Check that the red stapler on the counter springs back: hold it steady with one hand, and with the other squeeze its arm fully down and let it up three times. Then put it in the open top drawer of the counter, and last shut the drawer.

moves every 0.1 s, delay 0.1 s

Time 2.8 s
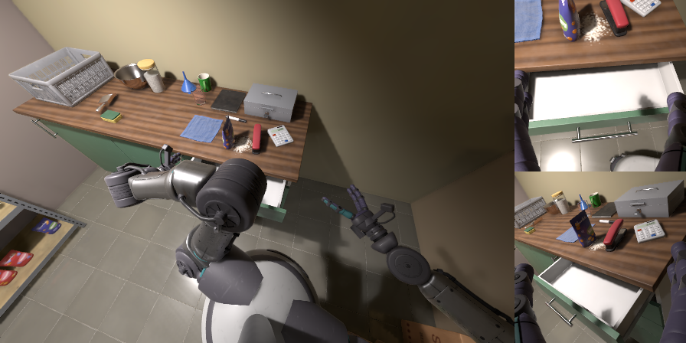C557 R553597292454510588587526542083t500450596i508549597m492549597e600584206 L456597317535558574590502456084t500550596i508451597m492451597e494558274

hold
R500497500 L500497500
R500490500e500491500 L500490500e500491500
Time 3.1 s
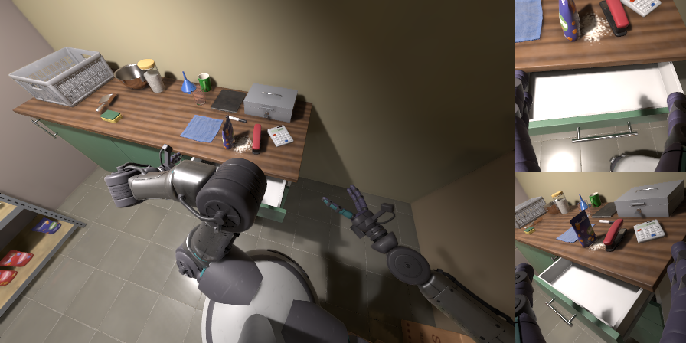C557 R553597292454510588587526542083t500450596i508549597m492549597e600584206 L456597317535558574590502456084t500550596i508451597m492451597e494558274

R500482500e500482500 L500482500e500482500
R500477500e499477500 L500477500e500478499
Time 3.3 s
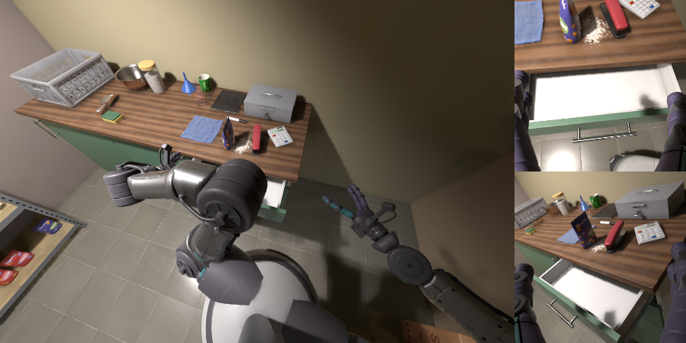C557 R553596292454510588587526542083t500450596i508549597m492549597e600584206 L456597317535558574590502456084t500550596i508451597m492451597e494558274

R500475500e499477499 L500475500e501479499
R500476500e499478499 L500477500e500479500
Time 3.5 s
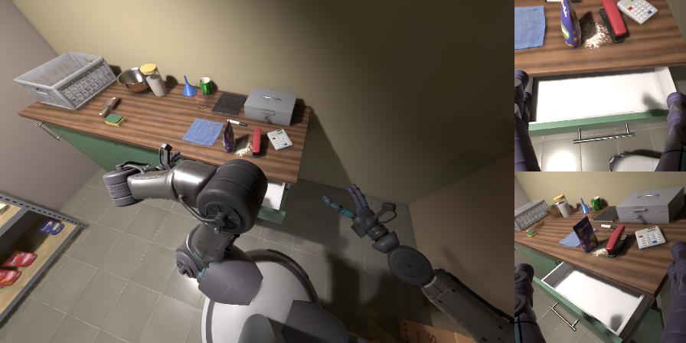C557 R553595292454510588587526542083t500450596i508549597m492549597e600585206 L456596317535558574590502456084t500550596i508451597m492451597e494559274

R500480500e500480500 L500481500e499479501
R500487500e502485502 L500487500e498480502
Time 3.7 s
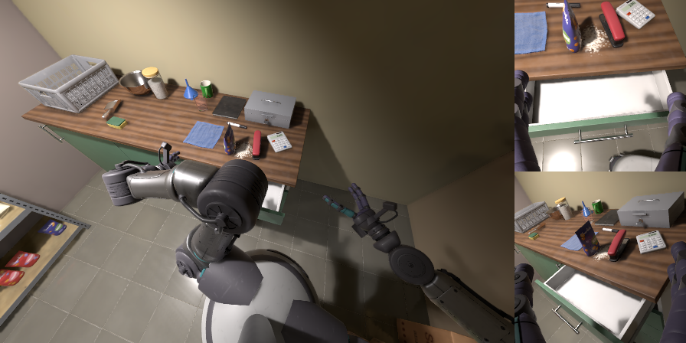C557 R553595292454510588587526542083t500450596i508549597m492549597e599583206 L456596317535558574590502456084t500550596i508451597m492451597e494558274

hold
hold
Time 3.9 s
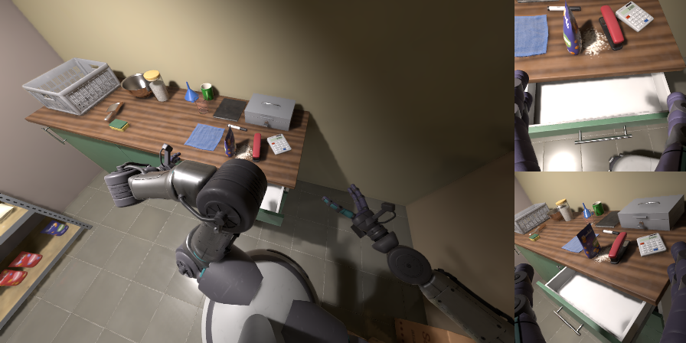C557 R554597292454510588587526542083t500450596i508549597m492549597e600585206 L457597317535558574590502456084t500550596i508451597m492451597e494558274

hold
hold
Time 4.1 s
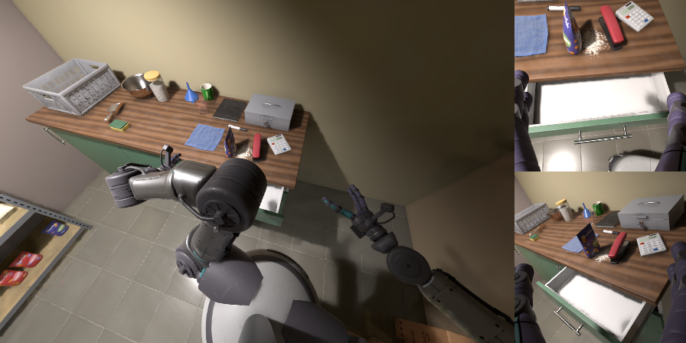C557 R554597292454510588587526542083t500450596i508549597m492549597e600584207 L457598317535558574590502456084t500550596i508451597m492451597e494558274

hold
L503503506499499500500t500497500i500503500m500503500e506505510
L507507514499498500500t500494500i500506500m500506500e512511520
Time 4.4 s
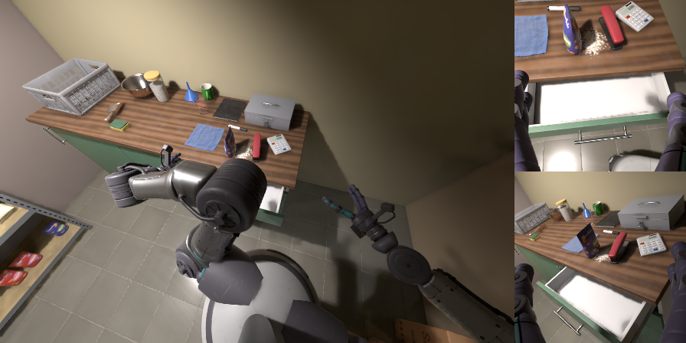C557 R554597292454510588587526542083t500450596i508549597m492549597e600584207 L457597317535558574590502456084t500550596i508451597m492451597e494558274

R500500500 L513513526498497501500t500491500i500509500m500509500e517517522
L518517535497496501500t500490500i500510500m500510500e521521520
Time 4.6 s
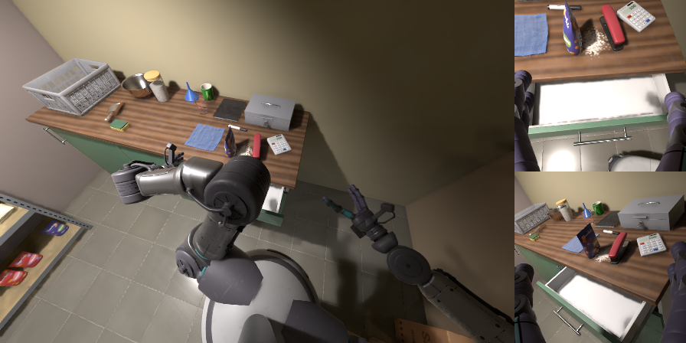C557 R554597292454510588587526542083t500450596i508549597m492549597e600584207 L458599319534558574590502457084t500549596i508452597m492452597e496560279

L521520539496496501500t500490502i500507502m500507502e520521516
L521522541496495501500t500503500i500500499m500500499e512512506
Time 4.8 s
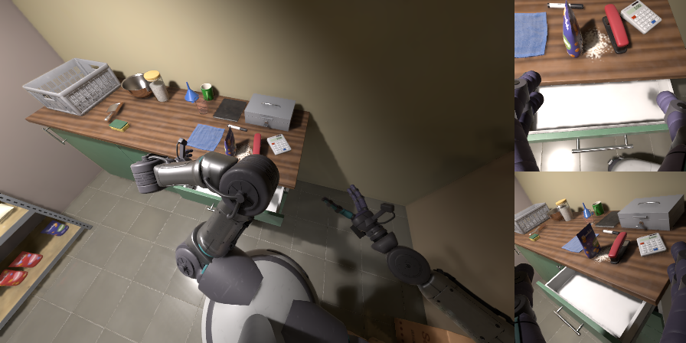C557 R554597292454510588587526542083t500450596i508549597m492549597e600584206 L462603328531561573592501460071t500541596i508459597m492459597e501565283

L521524540496495500500t500502499i500501499m500501499e502499496
L523524536497495500500t500501499i500501499m500501499e497497497
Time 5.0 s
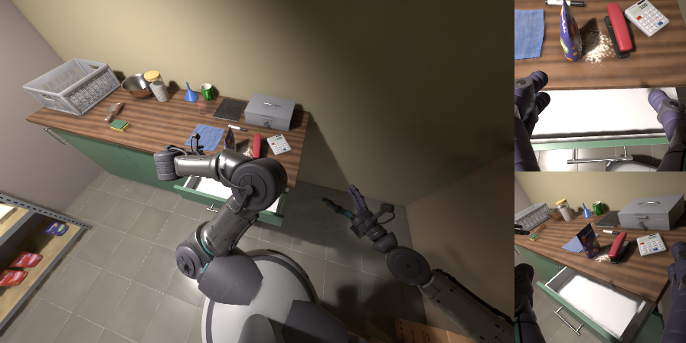C557 R553597292454510588587526542083t500450596i508549597m492549597e600584206 L466608337528563572593501463065t500538597i508462598m492462598e504568285

L525525534496494501500t500497499e499501503
L526529534495493501500t500486501i500511501m500511501e491496507
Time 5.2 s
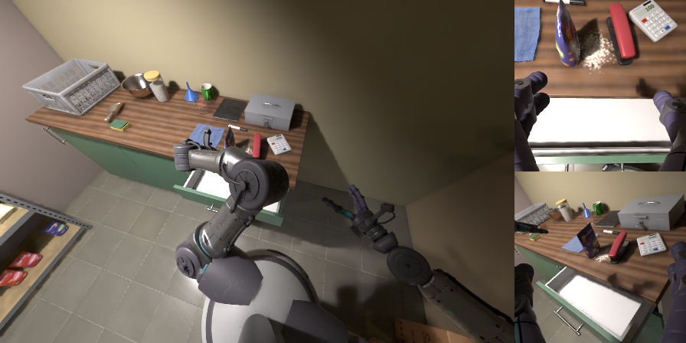C557 R554597292454510588587526542083t500450596i508549597m492549597e600584206 L472614345525565571594500467067t500541596i508462597m492462597e503567284

L527533532495493501500t500499500i500501500m500501500e476489510
L529534529494493502500t500501500i500499500m500499500e470491516
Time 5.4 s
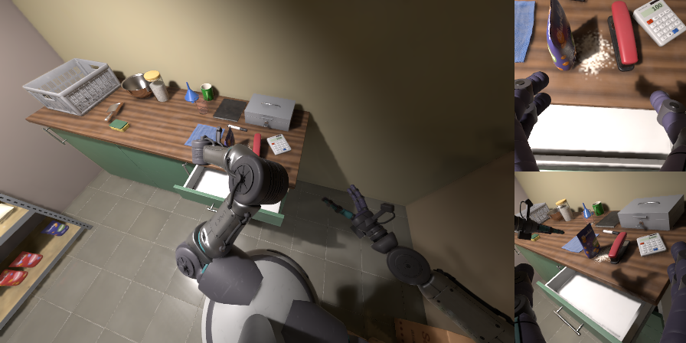C557 R553597292454510588587526542083t500450596i508549597m492549597e600584206 L477620353521568570596499472062t500537596i508464597m492464597e502567286

L531535525494492502500e475500523
L531536521494492501500t500502499e483509528
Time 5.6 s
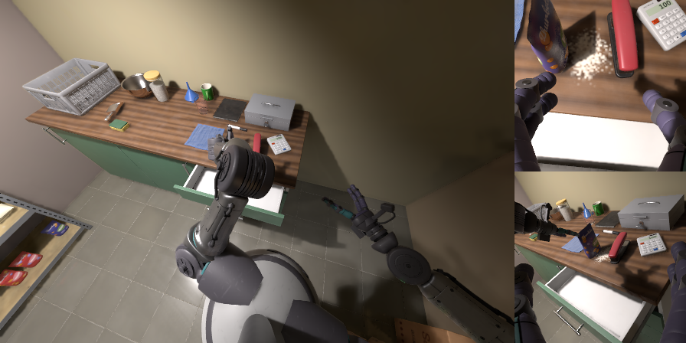C557 R554597292454510588587526542083t500450596i508549597m492549597e600584206 L484628359516572568597499477058t500535597i508466597m492466597e495564289

L530537519494492501500e489517530
L528535517494492502500
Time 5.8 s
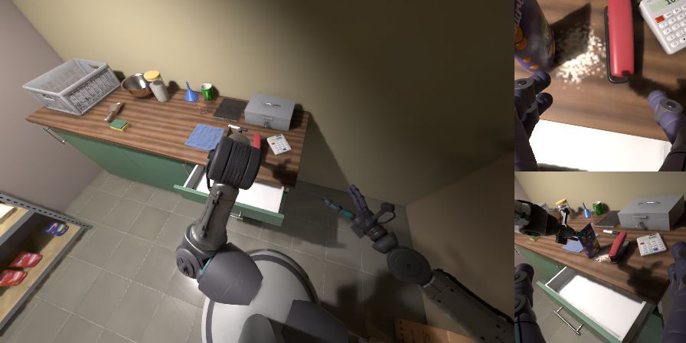C557 R554597292454510588587526542083t500450596i508549597m492549597e600584206 L491636364512575565599499483063t500537596i508464597m492464597e491566295

L522527512495494501500
L514518508497496501500
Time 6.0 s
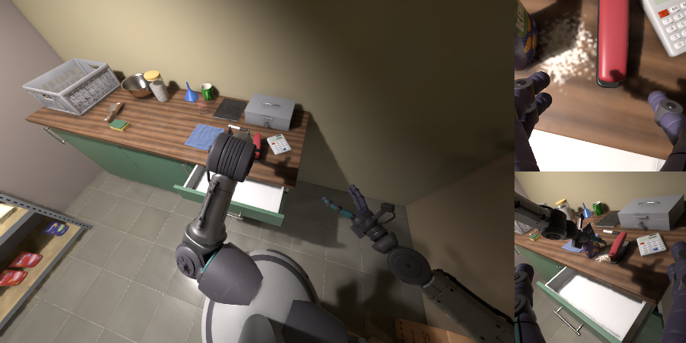C557 R554597292454510588587526542083t500450596i508549597m492549597e600584206 L497644368507578562599500490063t500537596i508463597m492463597e490571302

L507509504498498501500
L502503501
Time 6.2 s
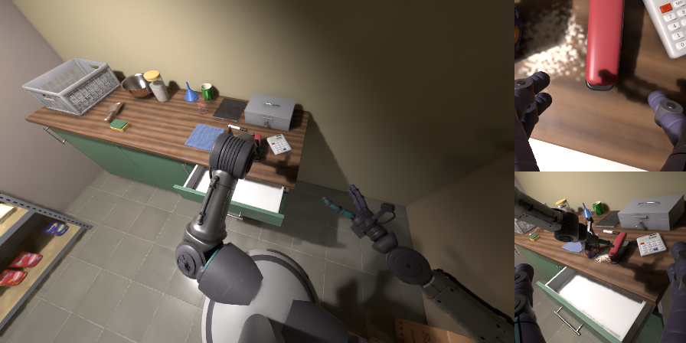C557 R553597292454510588587526542083t500450596i508549597m492549597e600584206 L500648370504579561600500493063t500537596i508463597m492463597e489575305

hold
hold
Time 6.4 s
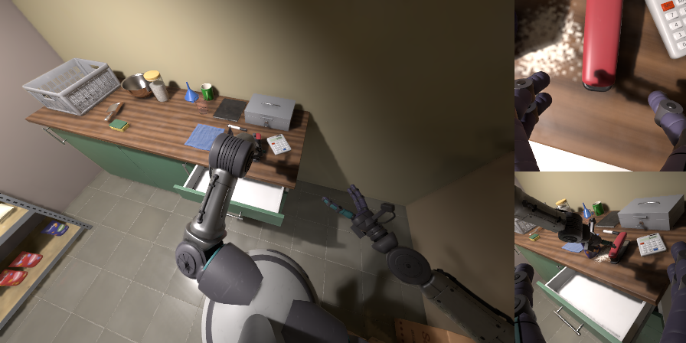C557 R554597292454510588587526542083t500450596i508549597m492549597e600584206 L501649370504580560600500494063t500537596i508463597m492463597e489575306

L500505502t500497500
L500512505t500494500i500504500m500504500e510511504
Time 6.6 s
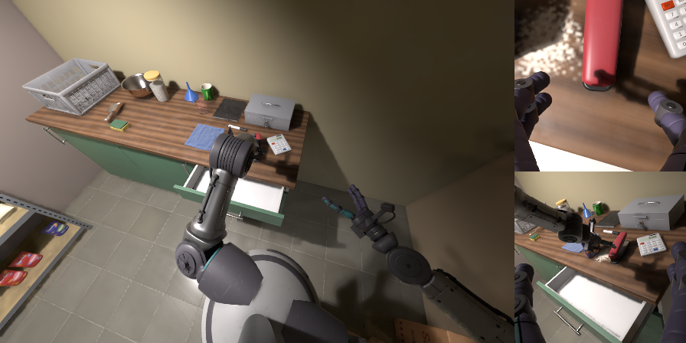C557 R553597292454510588587526542083t500450596i508549597m492549597e600584206 L501649370504580560600500493063t500537596i508463597m492463597e489575306

L501520508t500494500
L501525509i500504500m500504500
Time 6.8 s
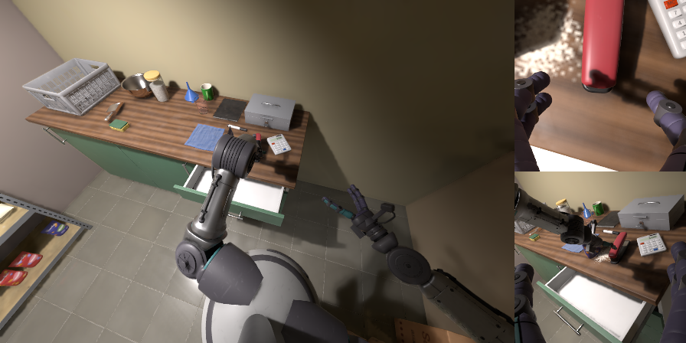C557 R554597292454510588587526542083t500450596i508549597m492549597e600584206 L501651371504580560600500493062t500536596i508463597m492463597e491578307

L500525509t500499500i500504500m500504500
L500522509
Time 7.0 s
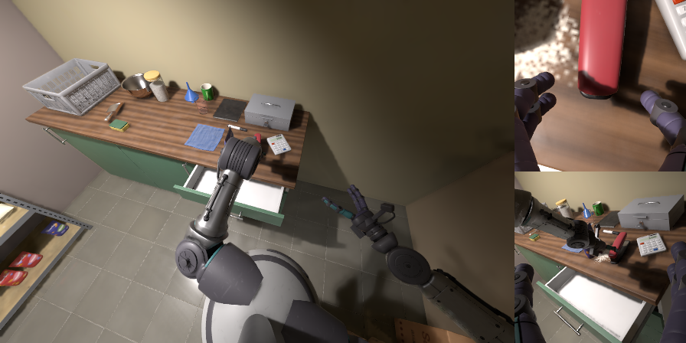C557 R553597292454510588587526542083t500450596i508549597m492549597e600584206 L501656373504580560600500493055t500532596i508466597m492466597e493583310

L500517507
L500513506t500485499i500513499m500513499
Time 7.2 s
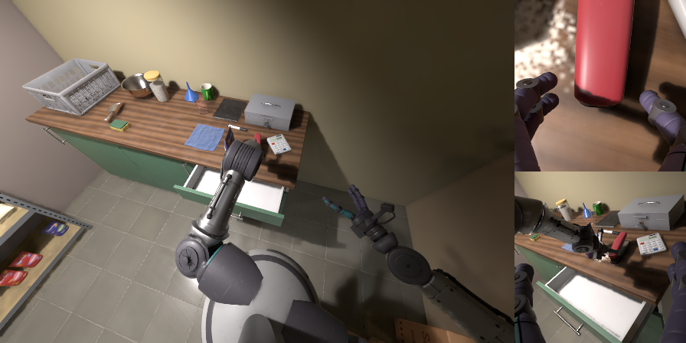C557 R554597292454510588587526542083t500450596i508549597m492549597e600584206 L501662375504580560600500493052t500532596i508469597m492469597e494588312

L500511505t500499500i500501500m500501500
L500509504t500491499i500508499m500508499
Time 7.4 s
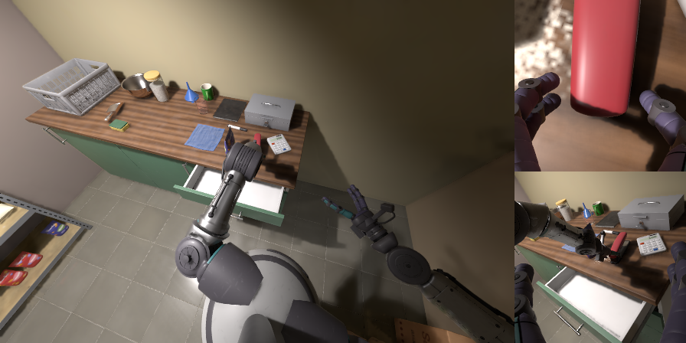C557 R554597292454510588587526542083t500450596i508549597m492549597e600584206 L501665377504580560600500493048t500530596i508471597m492471597e494591313

L500505503t500507500i500495500m500495500
Lt500505500
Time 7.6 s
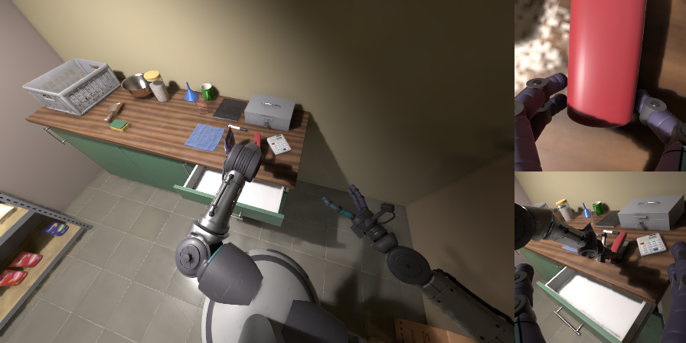C557 R554597292454510588587526542083t500450596i508549597m492549597e600584206 L501668378504580560600500493041t500526596i508474597m492474597e494593314

hold
hold
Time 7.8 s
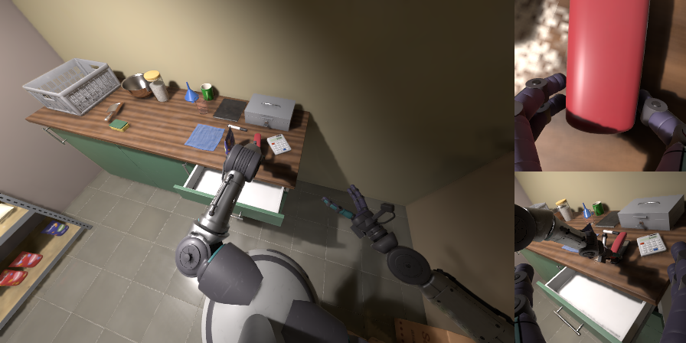C557 R554597292454510588587526542083t500450596i508549597m492549597e600584206 L501668378504580560600500493044t500528596i508473597m492473597e493594314

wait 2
Lt500496500i500504500m500504500
Lt500494500i500505500m500505500
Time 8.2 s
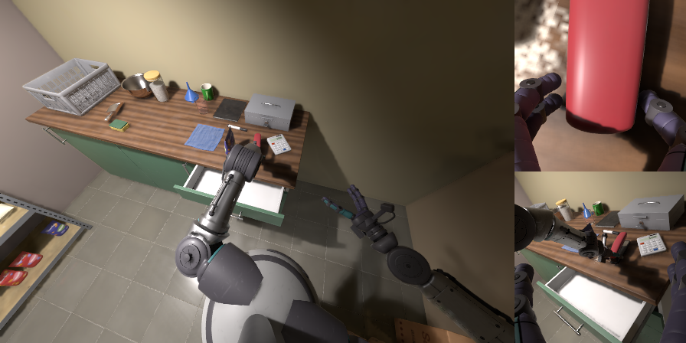C557 R554597292454510588587526542083t500450596i508549597m492549597e600584206 L501668378504580560600500493049t500531596i508470597m492470597e493594314

Li500505500m500505500
Lt500495500i500505500m500505500
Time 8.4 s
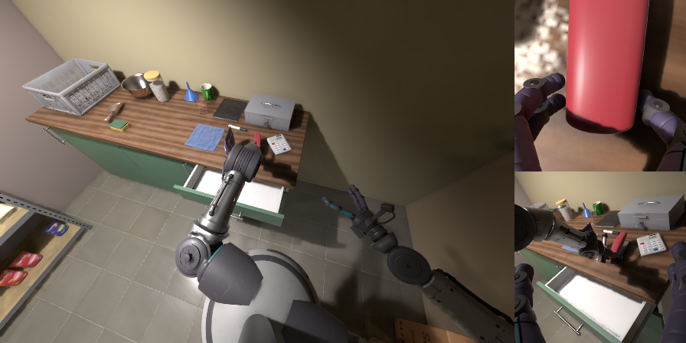C557 R554597292454510588587526542083t500450596i508549597m492549597e600584206 L501668378504580560600500493044t500528596i508473597m492473597e493594314

Lt500495500i500505500m500505500
Lt500495500i500505500m500505500
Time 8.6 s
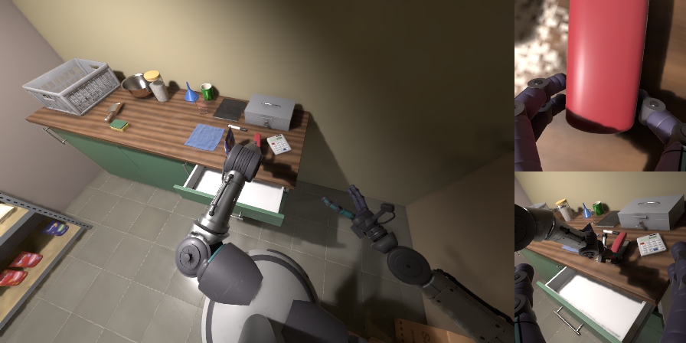C557 R554597292454510588587526542083t500450596i508549597m492549597e600584206 L501668378504580560600500493038t500524596i508476597m492476597e493594314

Lt500495500i500505500m500505500
Lt500495500i500505500m500505500
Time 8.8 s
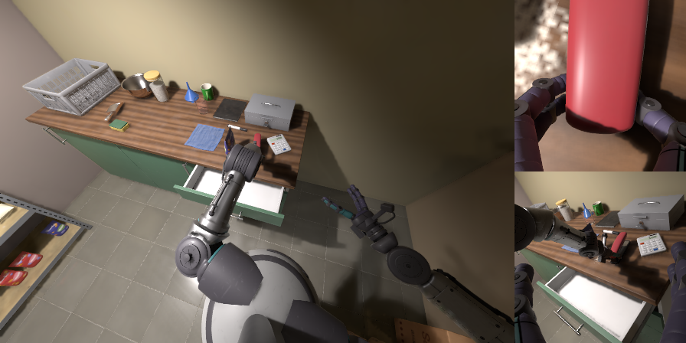C557 R554597292454510588587526542083t500450596i508549597m492549597e600584206 L501668378504580560600500493032t500521596i508479597m492479597e493594314

Lt500495500i500505500m500505500
Lt500499500i500505500m500505500
Lt500492497i500506498m500506498
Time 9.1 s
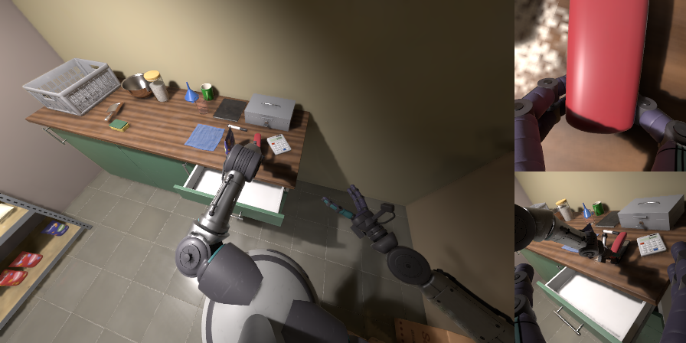C557 R554597292454510588587526542083t500450596i508549597m492549597e600584206 L501668378504580560600500493027t500519596i508482597m492481597e493594314

Lt500477490i500517494m500517494
Lt500467478i500525487m500526487
Lt500466476i500527486m500529485
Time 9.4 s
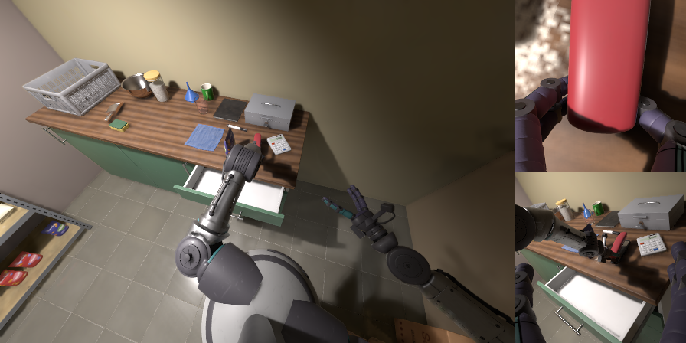C557 R554597292454510588587526542083t500450596i508549597m492549597e600584206 L501668378504580560600500493025t500519596i508483597m492482597e493594314

Lt500466476i500527486m500530484
Lt500467477i500528486
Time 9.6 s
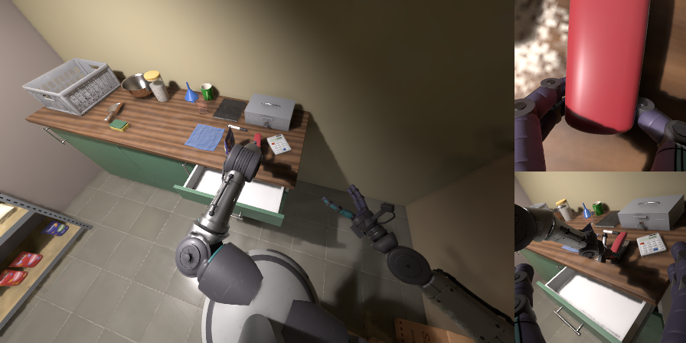C557 R553597292454510588587526542083t500450596i508549597m492549597e600584206 L501668378504580560600500493024t500517595i508483596m492481597e493594314

Li500528485m500531483
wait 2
R497503504499500502500t500503500i500497500m500497500 L500492500502500499500
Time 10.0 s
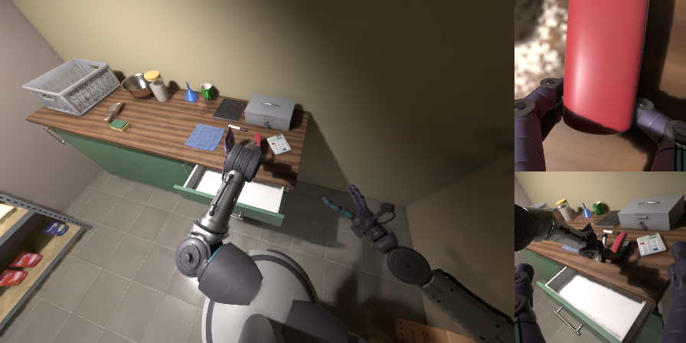C557 R553597292454510588587526542083t500450596i508549597m492549597e600584206 L501668378504580560600501493024t500517595i508483596m492481597e493594314

R495508510499501505500t500510503i500492502m500492502 L500483499503500499500
R493514518498502509500t500501500i500499500m500499500 L500475498505501500500
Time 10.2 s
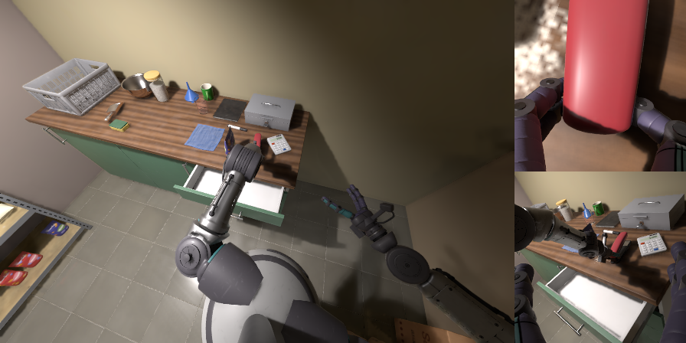C557 R553597293454510588587527542083t500451596i508548597m492548597e600584208 L501667378504579561600500493024t500517595i508483597m492481597e494593314

R490518524496503512500t500505501i500496501m500496501 L500471496506504499500
R487522527495503514500t500518502i500486502m500486502 L498478490505509499500e501479489
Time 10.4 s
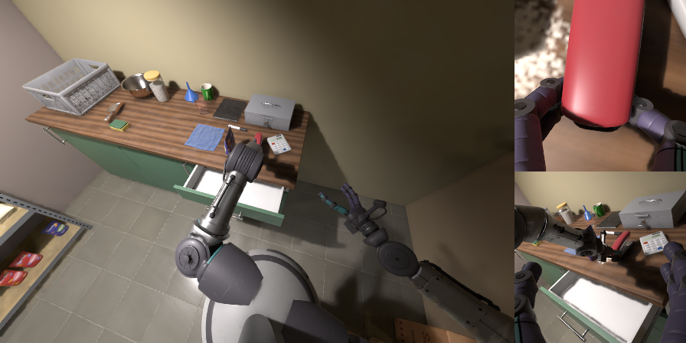C557 R552599296455509589586531541079t500455597i508545598m492545598e601586213 L501663378504578562600500493024t500516595i508482597m492481597e496589311

R486524529496503515500t500501500i500499500m500499500 L496487484503513500500t500469479i500530483m500530485e496482493
R486525529496504516500t500495498i500504498m500504498 L495494481501516500500e494486495
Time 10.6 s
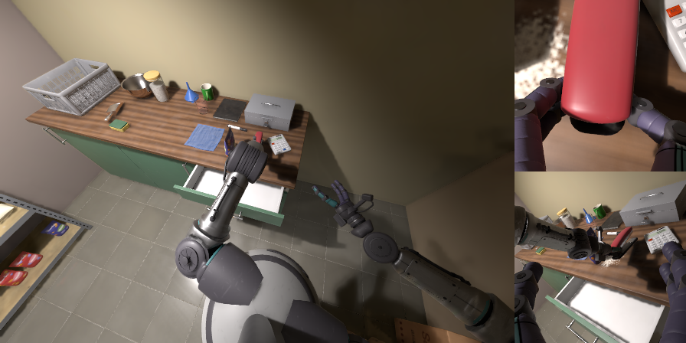C557 R549605303456507589582544537072t500459598i508542598m492542598e602589222 L501657376509575565599500486023t500516595i508482597m492482596e496585309

R487525526495504516500 L495498480500518500500
R487525522495503516500 L495499480500518500500
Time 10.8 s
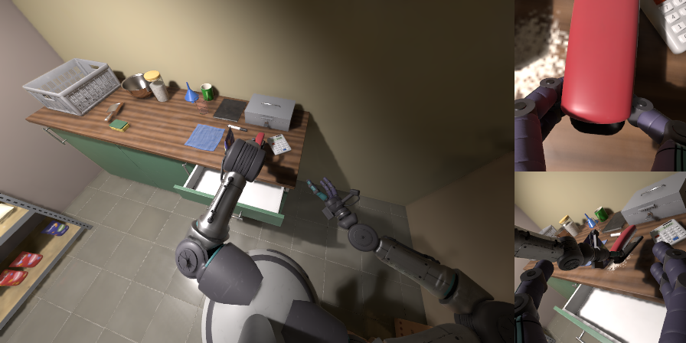C557 R547610308457505590578552534065t500463599i508539599m492539599e601595232 L500656373515574565598500478023t500516595i508482597m492482596e495581308

R487524519496504516500 L496499480501517500500
R487524516495504515500i500501500m500501500 L496499481501518500500
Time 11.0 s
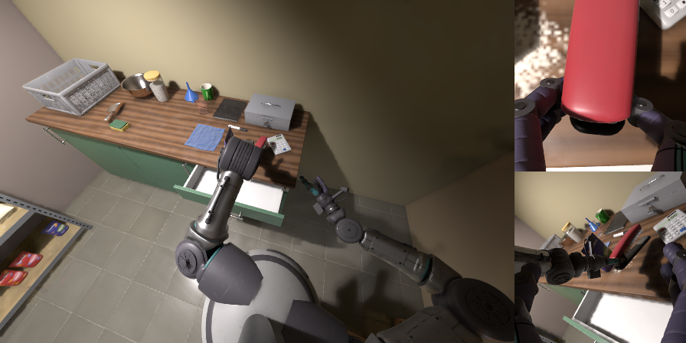C557 R543616315459503591570565529079t500455596i508545597m492545597e600601239 L499656367526575561592500461023t500516595i508482597m492482596e492579307

R488525513495503515500 L496499481500518499500
R488525509496503516500 L495498481500518499500
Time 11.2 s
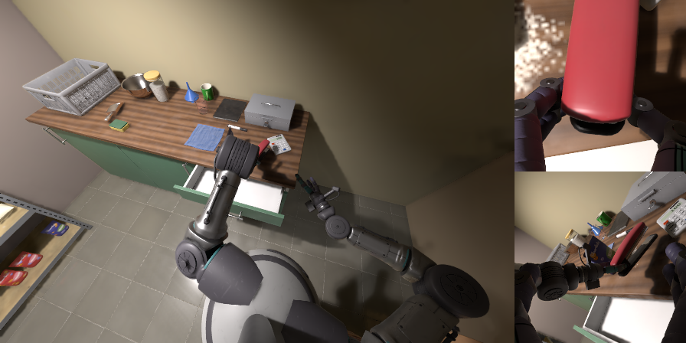C557 R540622319462502593563574524081t500454596i508546597m492546597e597608244 L499656363534575558586501449023t500516595i508482597m492482596e490578307

R488524505496504516500 L496499481500518500500e491496501
R488524502495504516500 L496499481500517500500
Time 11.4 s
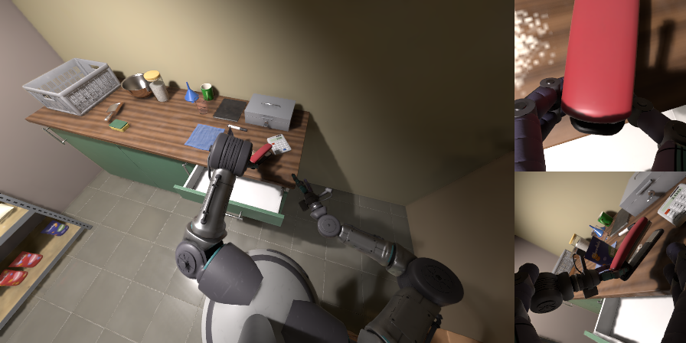C557 R538628321464500593554582520081t500454596i508546597m492546597e595615247 L498656358542575552578500438023t500516595i508482597m492482596e487576308

R489525500495503516500 L496499481500517499500
R489524500495503515500 L495499481501518499500
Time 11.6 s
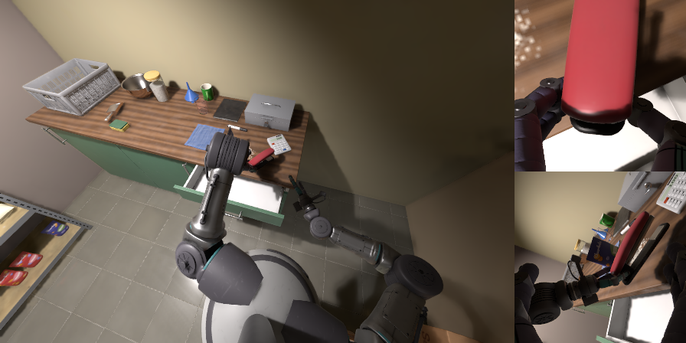C557 R535633322467500594544589516081t500454596i508546597m492546597e593622249 L497656354548575546569500428023t500516595i508482597m492482596e485576308

R488524500495504515500 L495499481501518500500
R488524500496503516500 L496498481500518500500
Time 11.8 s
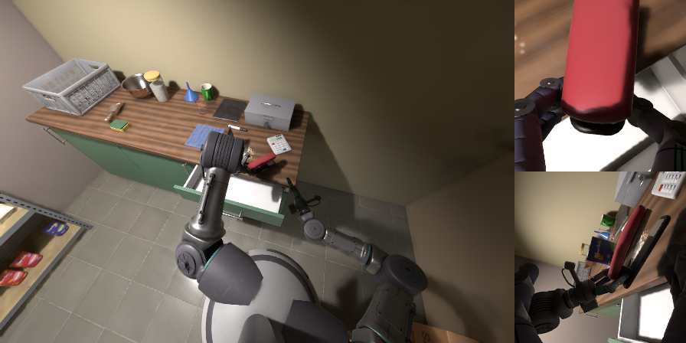C557 R533639322469500595533594511081t500454596i508546597m492546597e590628250 L496656350554574539559500419023t500516595i508482597m492482596e483575308

R489524499496503516500 L496498481500517499500
R490523499495503514500 L496499482500516499500
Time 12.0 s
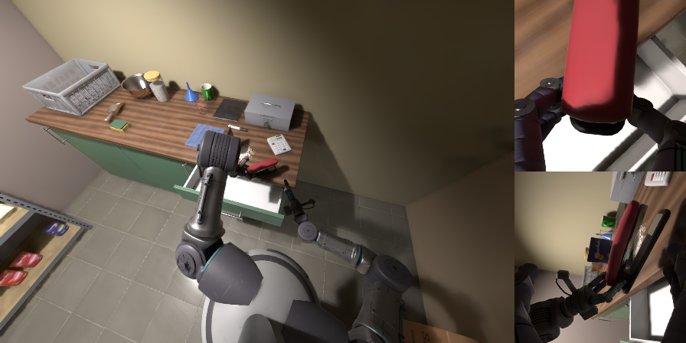C557 R530644322472499596522597507081t500454596i508546597m492546597e587635250 L495656346559575531547500412023t500516595i508482597m492482596e481575308

R491520500496503512500 L496499483500515500500
R492515500497502510500 L497499487500512500500
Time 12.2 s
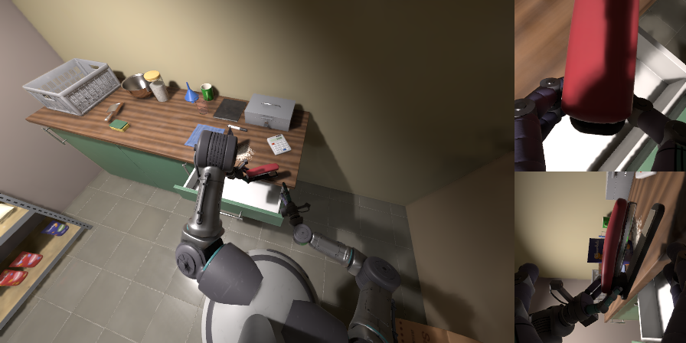C557 R528649322474500597511599503081t500454596i508546597m492546597e584640249 L495656342563574523535500407023t500516595i508482597m492482596e480574308

R495510500498501507500 L498499492500507500500
R498505500 L499499496501503499500
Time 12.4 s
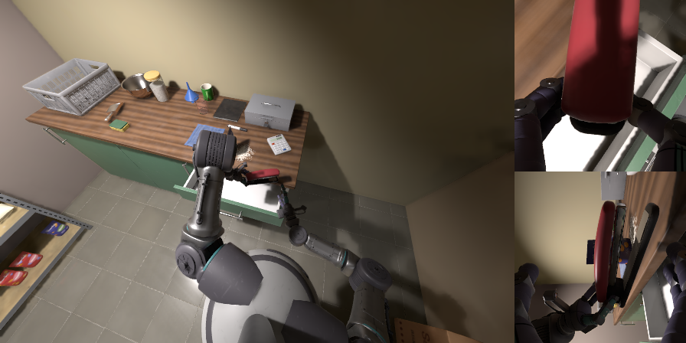C557 R526652322476500597504600501081t500454596i508546597m492546597e581644249 L494656339564575518528500404023t500516595i508482597m492482596e479574308

L500499499501501499500t500469480i500531482m500529485
hold
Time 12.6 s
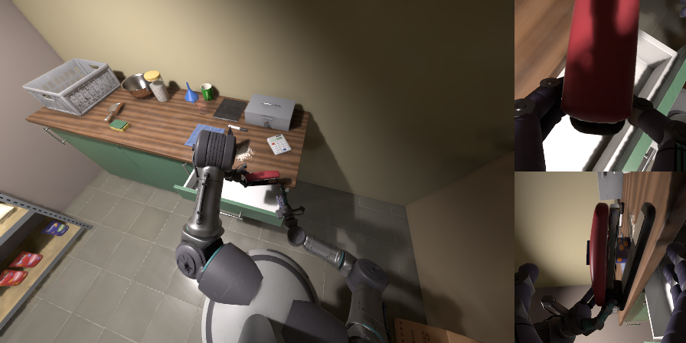C557 R526654322476500597500600500081t500454596i508546597m492546597e580645249 L494656338564575516524500403023t500516595i508482597m492482596e479574309

hold
R499501502499501502500
